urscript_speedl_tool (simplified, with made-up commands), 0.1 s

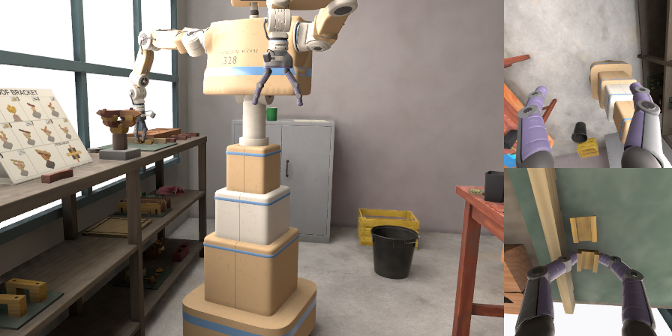R -568 224 2162, 2 100 8, -24 9 -97, 27, tips 0 -22 145, 0 21 146. L 77 13 1306, 0 100 0, -90 0 44, 126, tips 0 75 146, 0 -74 147. Base. Camera 1078, 0 17 99, 100 -1 0

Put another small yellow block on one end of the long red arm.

right: speedl(in_tool([0.002, -0.014, -0.173, 0.00, -0.01, -0.17]), a=5)
right: rq_move(230)
right: set_thumb([0.000, 0.000, 0.000])
right: set_index([0.000, 0.000, 0.000])
left: speedl(in_tool([0.000, 0.000, 0.000, 0.00, 0.00, 0.00]), a=5)
left: rq_move(0)
left: set_thumb([0.000, 0.000, 0.000])
left: set_index([0.000, 0.000, 0.000])
set_base([0.000, 0.000, 0.00])
